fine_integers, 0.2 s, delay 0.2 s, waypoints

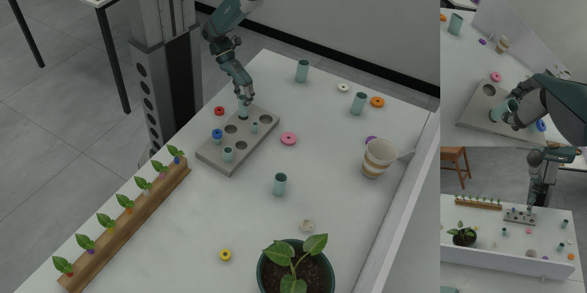R 334 -32 108, 13 -1 -99, 98 -18 13, 27, tips 16 26 124, 24 68 125, 6 68 125. Base. Camera 918 -742 938, -45 46 -76, 72 70 0
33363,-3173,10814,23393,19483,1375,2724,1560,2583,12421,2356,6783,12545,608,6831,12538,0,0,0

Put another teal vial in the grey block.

33506,-3308,10206,23201,19663,1358,1248,1631,3611,12189,2271,6198,12419,607,6356,12404,0,0,0
